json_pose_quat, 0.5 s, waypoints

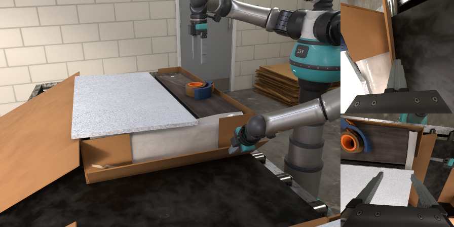R 430 -169 423, 0 0 -100, 0 100 0, 80. L 399 77 121, 0 -70 -71, 0 71 -70, 0. Camera 866 943 647, -25 -90 -36, -96 28 -4
{"right": {"position": [0.430, -0.169, 0.423], "rotation": [0.000, 0.000, 1.000, 0.000], "gripper": 0.080}, "left": {"position": [0.399, 0.077, 0.121], "rotation": [0.002, -0.001, -0.925, 0.381], "gripper": 0.000}}

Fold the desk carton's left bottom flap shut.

{"right": {"position": [0.430, -0.170, 0.423]}, "left": {"position": [0.399, -0.004, 0.163], "rotation": [0.002, -0.001, -0.923, 0.385]}}
